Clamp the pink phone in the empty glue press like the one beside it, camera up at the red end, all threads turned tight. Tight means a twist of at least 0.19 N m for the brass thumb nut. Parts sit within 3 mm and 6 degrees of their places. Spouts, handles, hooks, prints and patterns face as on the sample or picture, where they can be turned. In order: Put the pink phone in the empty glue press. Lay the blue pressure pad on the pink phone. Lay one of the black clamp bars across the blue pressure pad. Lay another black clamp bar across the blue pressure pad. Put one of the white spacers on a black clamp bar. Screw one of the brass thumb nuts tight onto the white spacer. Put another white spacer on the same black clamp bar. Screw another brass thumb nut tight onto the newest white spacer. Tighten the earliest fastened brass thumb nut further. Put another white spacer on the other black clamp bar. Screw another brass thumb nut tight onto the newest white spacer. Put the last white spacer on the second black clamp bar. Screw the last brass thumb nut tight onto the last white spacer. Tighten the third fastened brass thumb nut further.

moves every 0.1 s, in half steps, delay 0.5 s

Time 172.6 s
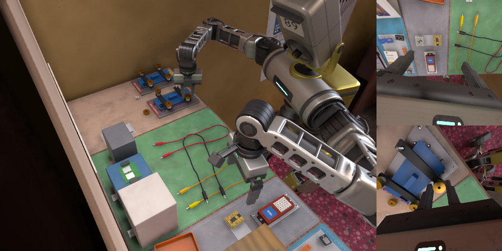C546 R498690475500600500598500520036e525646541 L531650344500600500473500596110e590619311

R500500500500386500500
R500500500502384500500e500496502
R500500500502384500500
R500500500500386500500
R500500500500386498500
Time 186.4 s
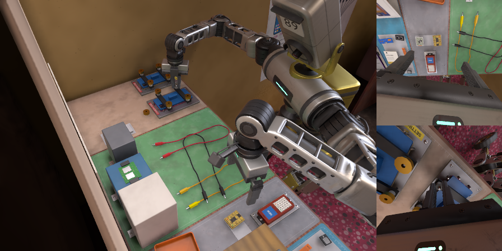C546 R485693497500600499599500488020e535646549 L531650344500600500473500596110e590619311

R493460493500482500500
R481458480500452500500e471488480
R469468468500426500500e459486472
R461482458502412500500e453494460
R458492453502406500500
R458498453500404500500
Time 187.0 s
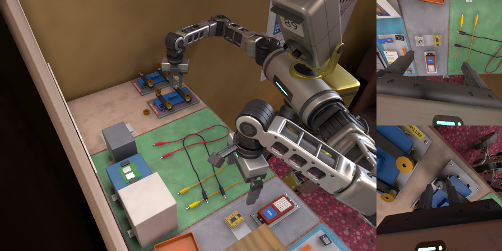C546 R485690497500600499599500489030e534645548 L531650344500600500473500596110e590619311

R458500455500404500500
R456500455500404502500
R456500453500404502500
R458500453500404502500e465494451
R458500453500404500500e465490449
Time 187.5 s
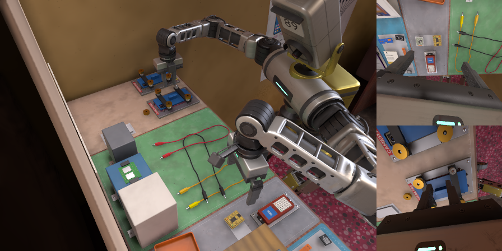C546 R477684488500600500586500551030e524644540 L531650344500600500473500596110e590619311

R458502455500404500500e469494447
R458506455500402500500e472498446
R458510455500402502500e474500444
R466518463500412502500e478502453
R478528476500428502500e487504471
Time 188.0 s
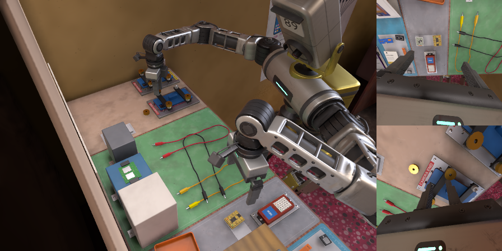C546 R465684474500600500507500600030e512643524 L531650344500600500473500596110e590619311

R490524490500450502500e498506491
R496512497
hold
R500500500500500500500
hold
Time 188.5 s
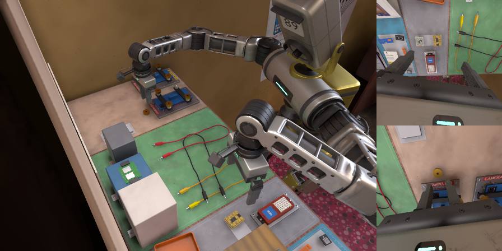C546 R455687463501600500430501572030e506643512 L531650344500600500473500596110e590619311

hold
R502528500500500500509
R502554500
R500560502
R500546500
R500526500
hold
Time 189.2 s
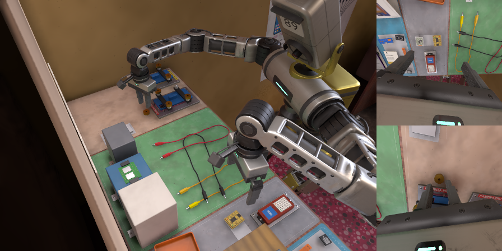C546 R454689463500600499420500560036e506645512 L531650344500600500473500596110e590619311

hold
hold
R500500500500500500461
hold
hold
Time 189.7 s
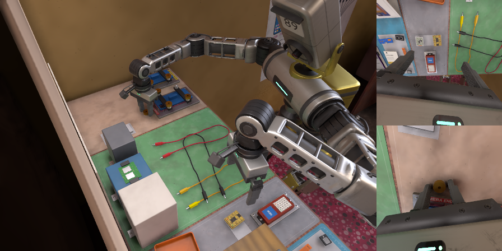C546 R454701463500600500420500560039e507649512 L531650344500600500473500596110e590619311

hold
R500490500
R500472500500498500500
R504448503500476500500
R507432507502440500500
R517430519502416500500
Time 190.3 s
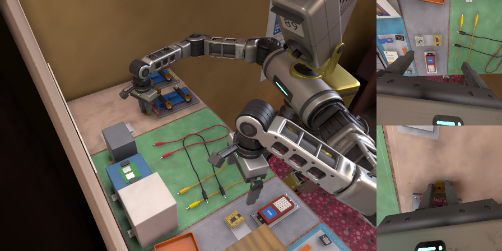C546 R454701463500600500420500560025e507649512 L531650344500600500473500596110e590619311

R532442533500406500500e517474542
R544460547500406500500e528480558
R550478556500406498500
R554492559500406498500
R556498559500404498500
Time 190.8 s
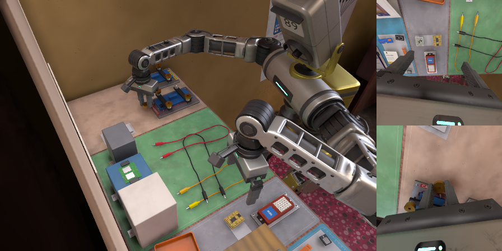C546 R455690464500600500406500534025e507646513 L531650344500600500473500596110e590619311

R556500559500404500500
R554500559500406500500
R556504559500406498500
R556506559500406498500
R548514550500414500500
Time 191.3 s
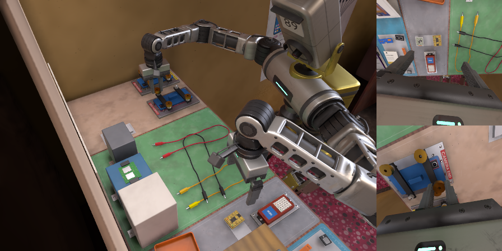C546 R469682479500600500418500443025e516643531 L531650344500600500473500596110e590619311

R532524535500428500500
R517522519500450500500
R507512507
hold
hold
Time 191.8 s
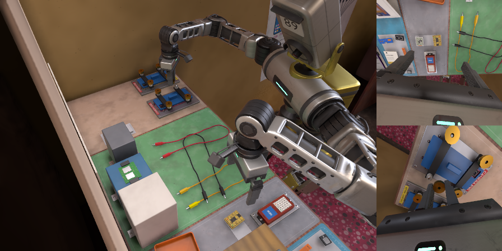C546 R483684494500600500488500401025e531644546 L531650344500600500473500596110e590619311

R500504500502500498500
R500508500
R500510500
R500512500
R500512500
R500510500
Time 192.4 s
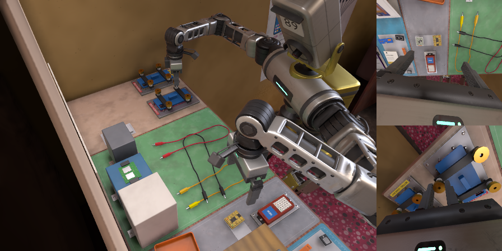C546 R486687497500600500510500400025e534644548 L531650344500600500473500596110e590619311

R500504500e502494502
hold
hold
hold
R500504500500544500500
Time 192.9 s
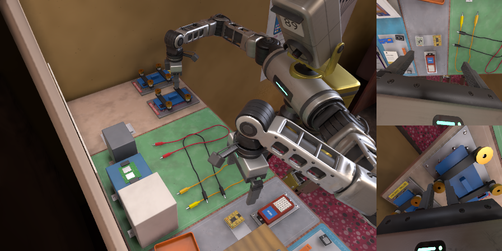C546 R486689497501600501510501400025e534645548 L531650344500600500473500596110e590619311

R500504500500590500500
R500504500500610500500
R500504500500612500500
R500504500502614500500
R500504500502614500500
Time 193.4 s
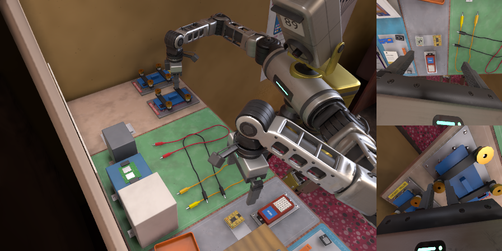C546 R486689497501600500510500400025e534644548 L531650344500600500473500596110e590619311

R500504500500614500500e500496502
R500504500500612500500
R500504500500612500500
R500504500500614500500
R500502500502614500500
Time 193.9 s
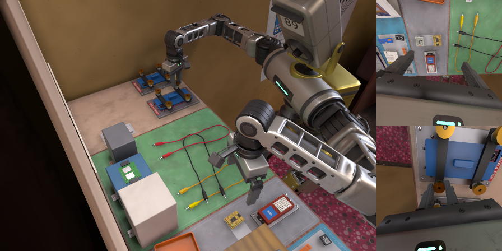C546 R486689497500600500420501440025e534645548 L531650344500600500473500596110e590619311

R500502500502612500500
R500502500500612500500e500496502
R500502500500612500500
R500502500500614500500
R502502500500612500500
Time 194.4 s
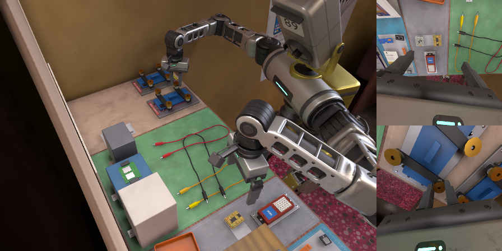C546 R485690497500600500407500537025e534645548 L531650344500600500473500596110e590619311

R502502500502612500500
R502502500502612500500
R500502500502612500500e500494502
R500502500502610500500
R500502500502610500500
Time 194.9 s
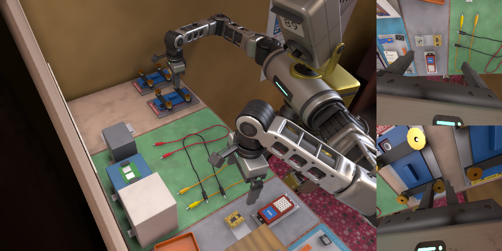C546 R485690497501600500483500599025e534644548 L531650344500600500473500596110e590619311

R500502500502612500500
R500502500502612500500
R500502500502612500500
R500502500500612500500
R500502500500604500500
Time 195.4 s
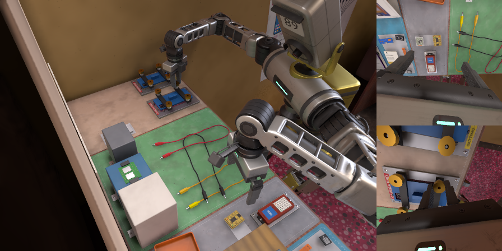C546 R485690497500600500575500566025e535644549 L531650344500600500473500596110e590619311

R500502500500566500500
R500502500500526500500
hold
hold
R500502500500452498511e498494500
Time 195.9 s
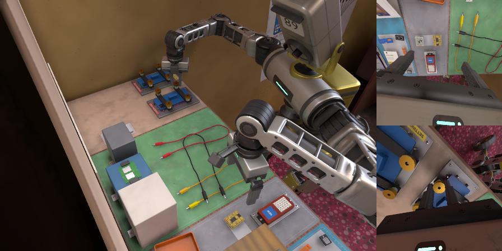C546 R485690497500600500596500471025e534645549 L531650344500600500473500596110e590619311

R500502500500406498500
R500502500500386500500
R500500500500384500500
R500500500500384500500
R500500500500386500500
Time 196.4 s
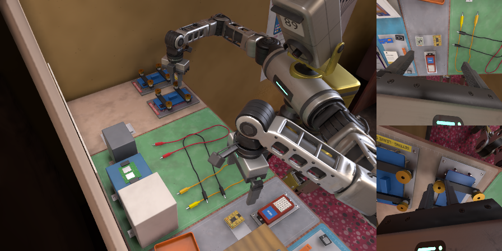C546 R485690497500600500588500452025e534645549 L531650344500600500473500596110e590619311

R500500500500386498500
R500500500500386498500e498494500 Le500500502
R500500500500386498500
R500498500500386500500
R500500500498384500500
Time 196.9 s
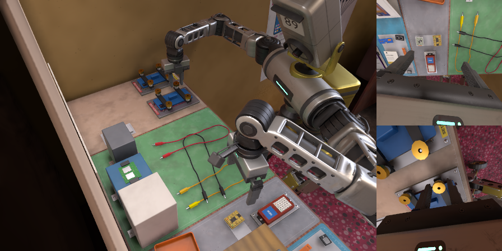C546 R486690497500600501584500554036e535645549 L531650344500600500473500596110e591619311

R500500500498384500500
R500500500500386500500
R500500500500386500500
R500500500500386500500
R500500500500386500500e498496500
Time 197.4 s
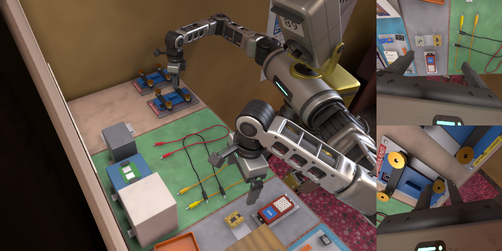C546 R486690497500600501496499600036e534644549 L531650344500600500473500596110e591619311

R500500500500386500500
R500500500500386500500
R500500500500386500500
R500500500500384500500
R500500500500384500500
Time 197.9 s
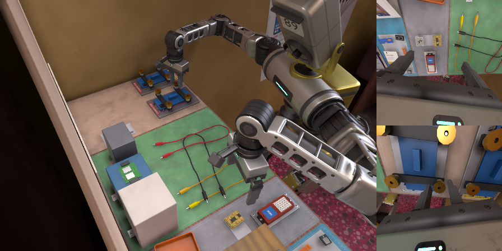C546 R486690497500600500411500547036e535644549 L531650344500600500473500596110e591619311

R500500500500386500500e498496500
R500500500500386500500
R498500500500386500500
R500500500500386500500
R500500500500386500500
